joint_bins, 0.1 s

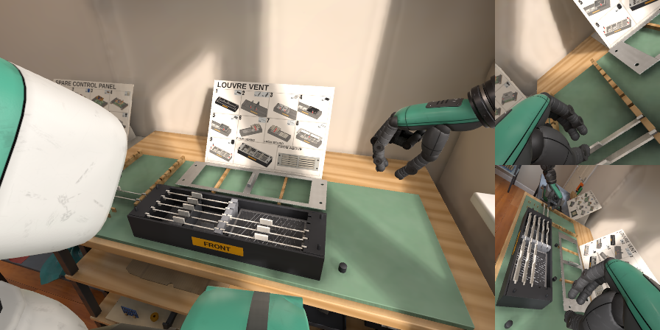R joints 108 93 -64 95 129 -88 -44, 426 -403 262, 11 15 -98, 54 82 19, 15, tips 15 32 124, 23 61 125, 6 62 125, -10 41 66, -21 39 60. L joints 107 70 -92 110 67 -56 40, 586 258 83, 9 -2 -100, -98 15 -9, 11, tips 15 -34 125, 23 -60 125, 7 -60 126, -10 -40 66, -22 -39 60. Torso joints 178. Base. Camera 24 -216 499, 84 12 -52, 14 -99 -1

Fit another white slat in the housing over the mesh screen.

128 128 128 128 128 128 128 40 128 128 128 128 128 128 128 128 128 128 128 128 128 128 128 128 128 128 128 128 128 128 31 128 128 128 128 128 128 128 128 128 128 128 128 128 128 128 128 128 128 128
